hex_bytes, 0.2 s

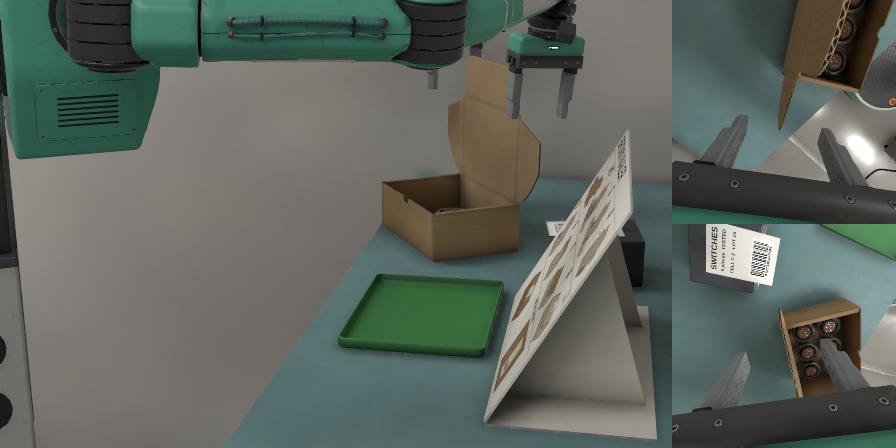R 316 346 1770, -9 99 7, -96 -7 -28, 75. L 212 349 2070, -2 99 -12, -93 -6 -37, 74. Base. Camera 1475, -1 29 96, 100 2 0

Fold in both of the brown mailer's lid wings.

7FE80F7F38008008005127F98177F780080080052B800800800
